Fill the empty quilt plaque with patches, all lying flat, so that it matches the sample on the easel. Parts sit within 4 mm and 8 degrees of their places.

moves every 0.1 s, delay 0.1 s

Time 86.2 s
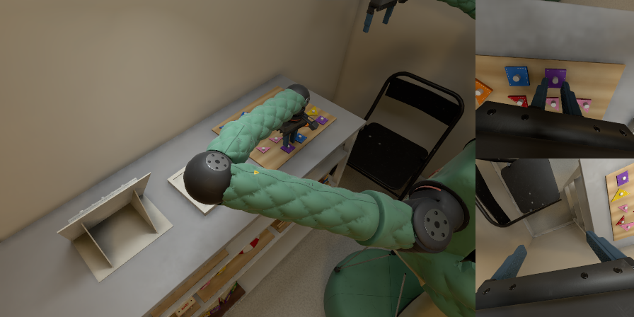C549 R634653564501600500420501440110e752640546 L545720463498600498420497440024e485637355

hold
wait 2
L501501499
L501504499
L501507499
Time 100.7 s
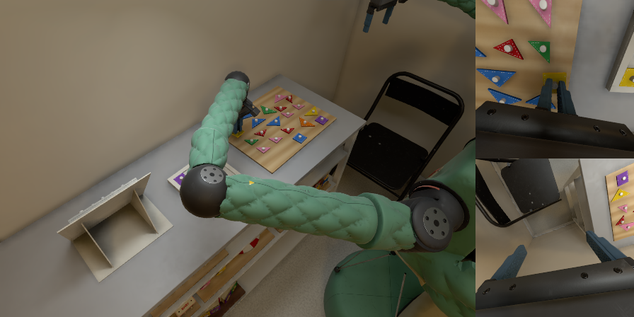C549 R634653563501600500420501440110e753640546 L496716475497600498420496440011e483642349

L489495464e499510469
L486500456500501499500e500515462
L485500452e501517457
L484499450500501500500e503519456
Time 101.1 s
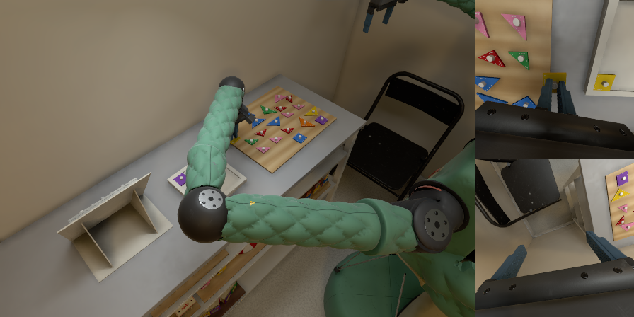C549 R634653563501600500420501440110e753640546 L491713461498600498419497441011e484646334

L484498450e505520456
L485499450499501500500e506522457
L485498451499502500500e508523458
L485497451e509524460
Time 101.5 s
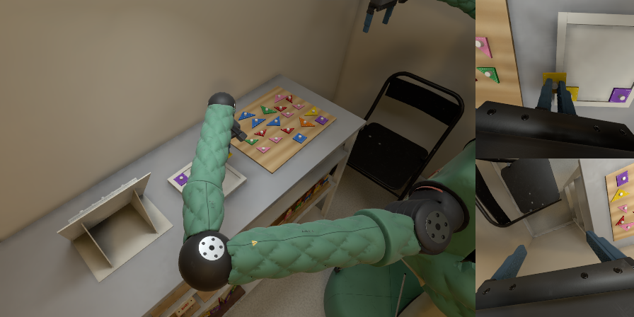C549 R634653563502600500420501440110e753640546 L484713441498600498418497442011e486655313

L484497450e512526458
L485498451500501500500e513526462
L486499453e513528466
L487498456
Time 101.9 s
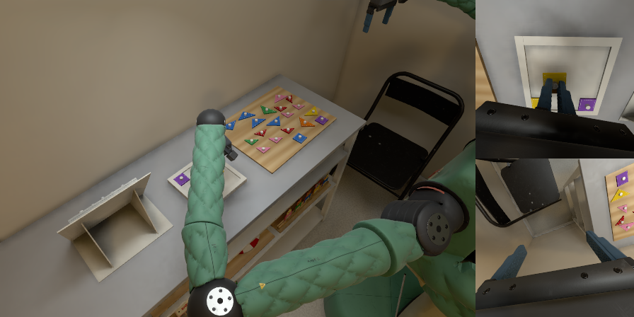C549 R634653563502600500420502440110e752640546 L477713418498600499417498444011e493670290

L488500461499501501500
R502500500 L492504469
L494507478
L497511487
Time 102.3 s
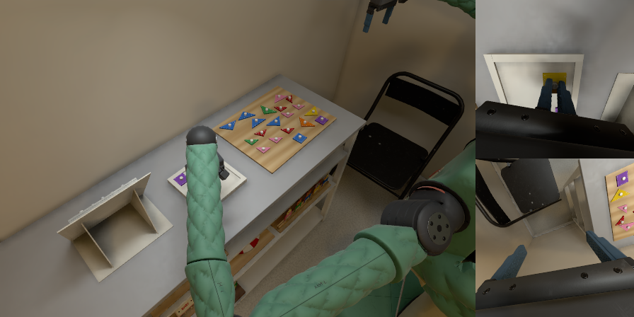C549 R634653563502600501420502440110e753639546 L472714404497600498417497445011e498678281

L498513493
L500511497
L501508499
hold
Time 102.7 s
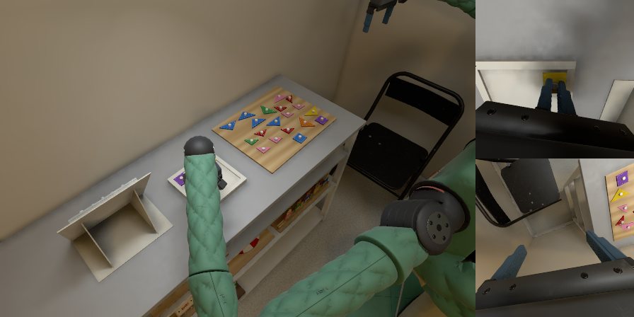C549 R634653563502600500420502440110e752639546 L471719400497600498417497445011e500681278

L501500500
hold
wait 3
L502497500
hold
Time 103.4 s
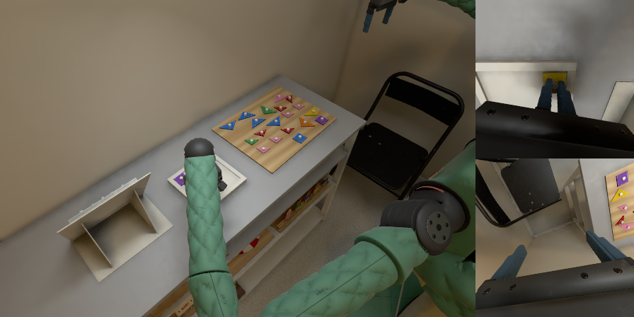C549 R634653563502600501420502440110e752639546 L471721400497600498417497445011e500681278

hold
L501498500
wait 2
L500500500500501500500
L500501499
L500502499
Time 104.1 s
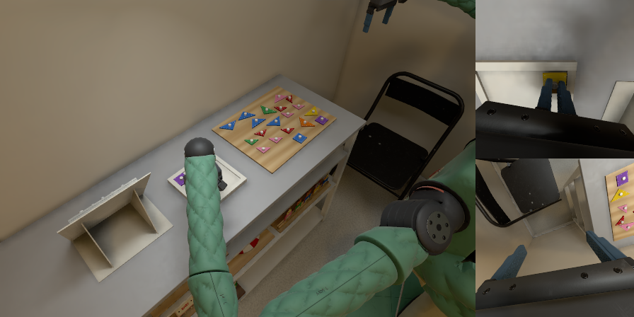C549 R634653563502600501420502440110e752639546 L471721401498600498416497445011e500681278

L501502499
L501502500
L501501500
hold
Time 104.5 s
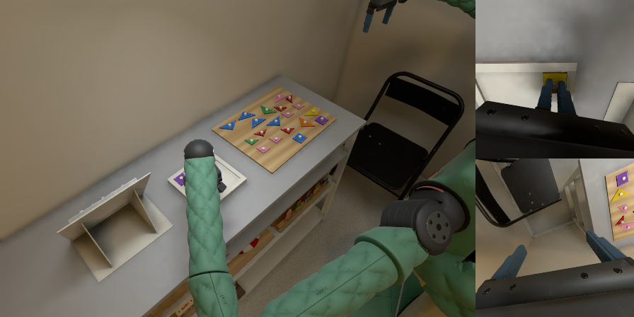C549 R634653563502600501420502440110e752639546 L471722400498600498416497446011e500681278

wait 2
L501498499
L501498498
L502499498
L502499498
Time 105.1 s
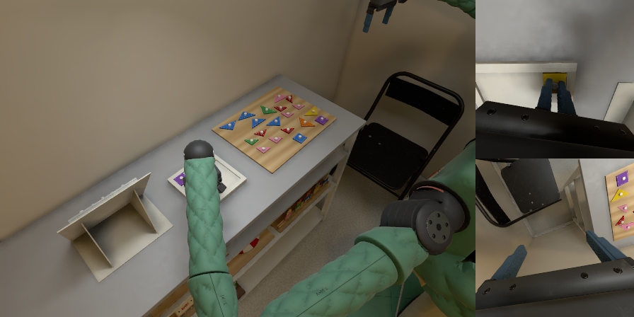C549 R634653563502600501420502440110e752639546 L471723400498600498416497446011e500681278

hold
hold
L501498499500499500500
hold
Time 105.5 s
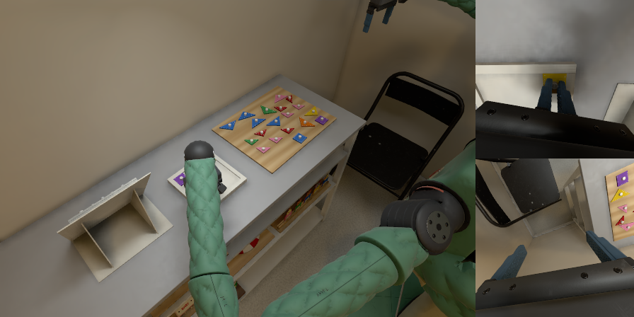C549 R634653563502600501420502440110e752639546 L471723400498600498416497446011e500682277

hold
L502498499500500500508
hold
hold
hold
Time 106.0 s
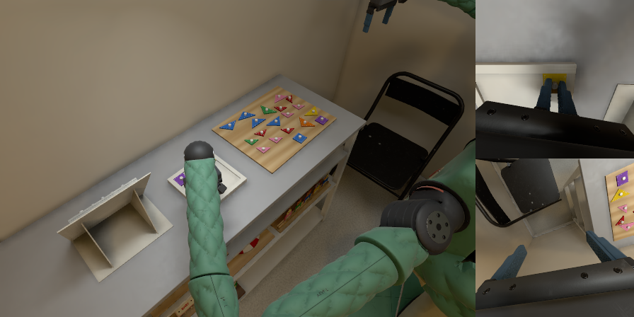C549 R634653563502600501420502440110e752639546 L471723400498600498416497445019e501682277

L501498500
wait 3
L501494499
L501488500
L502481501
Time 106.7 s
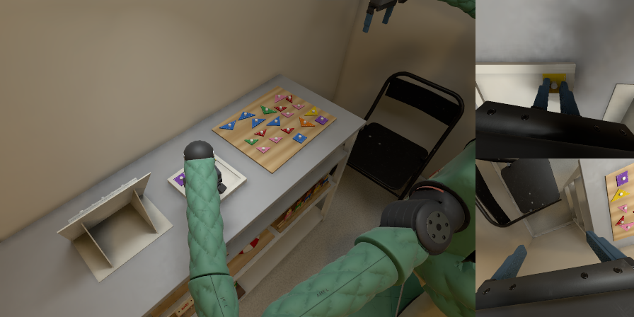C549 R634653563502600501420502440110e752639546 L471722399498600498417497445019e500682277

L504478502
L507480504
L510485507
L513491510
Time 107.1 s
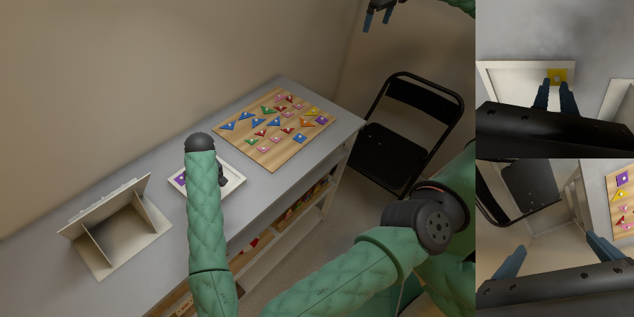C549 R634653563502600501420502440110e753639546 L472714401498600498417497445019e500680278

L516496514
L521498517
L524498520500499500504
L528498523e489481522
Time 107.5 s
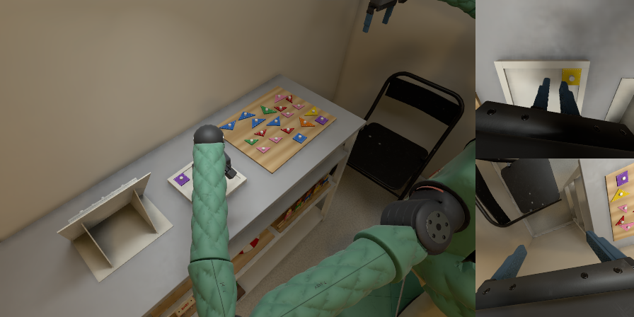C549 R634653563502600501420502440110e752639546 L479713407498600498417497445019e497677282

L531498526e488476525
L535497530500500500497e487473530
L538498533e486472535
L539498535e486471539
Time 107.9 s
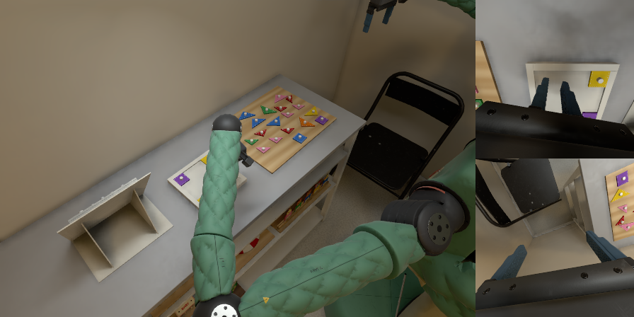C549 R634654563502600501420502440110e752640546 L492713418497600497417496444023e493669291

L540498536e486469542
L539498535501499500500e488470544
L540498535e489470547
L541498536e491471551
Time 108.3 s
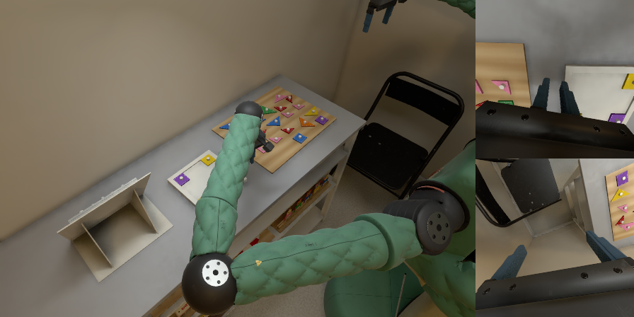C549 R634653563502600501420502440110e752639546 L508713433497600498418496443020e488657306

L540498536500499499504e493473553
L539499535e495475554
L540498535e496475555
L541499535501500500500e498476557
